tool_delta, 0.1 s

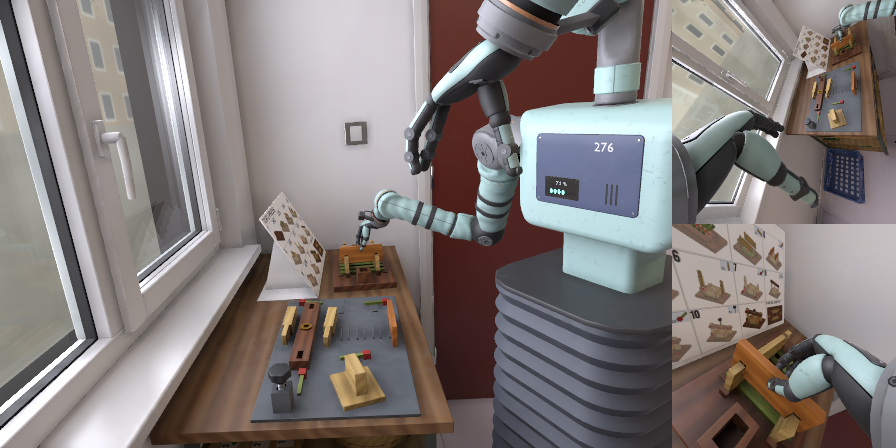R 50 440 1290, -31 95 -3, -23 -4 97, 6, tips 16 29 104, 19 50 104, 3 47 100. L 124 63 417, 0 100 0, 72 0 -70, 81, tips 13 10 103, 18 -89 104, 3 -90 105. Base. Camera 557, -2 27 96, 100 8 0

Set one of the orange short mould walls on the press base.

R499500500500500500494t500516494i498491496m501494497 L500500500 B500500500
